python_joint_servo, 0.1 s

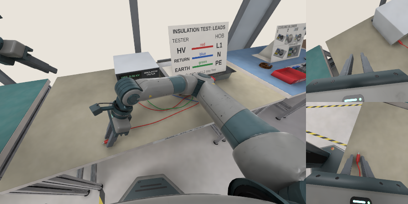R joints 78 8 -78 125 -97 75 4, 334 165 17, -18 46 -87, 93 37 0, 30. L joints 133 72 -114 110 -88 71 27, 623 436 203, 55 -11 -83, -19 -98 0, 30. Torso joints 578. Base. Camera 134 -5 453, 68 -7 -73, -10 -99 0
right.servo_j([1.353, 0.132, -1.367, 2.188, -1.694, 1.315, 0.076])
right.gripper.move(0.030)
left.servo_j([2.315, 1.254, -1.988, 1.926, -1.530, 1.238, 0.478])
left.gripper.move(0.030)
torso.move(0.578)
base.move(0.000, 0.000, 0.000)

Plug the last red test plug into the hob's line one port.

right.gripper.move(0.000)
